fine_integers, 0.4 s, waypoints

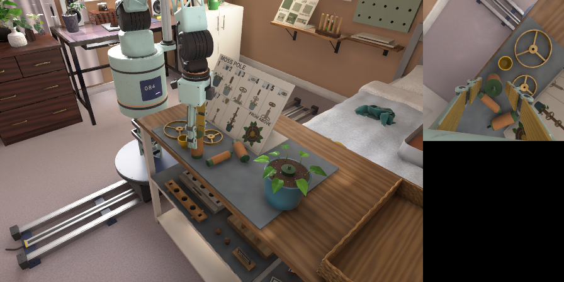R 704 -115 103, 0 0 -100, -53 85 0, 74. Camera 1377 -596 698, -62 51 -60, 62 78 2
70444,-11491,10311,8682,-30154,-31,7396

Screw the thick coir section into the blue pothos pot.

70518,-11552,10282,8660,-30199,-62,4292
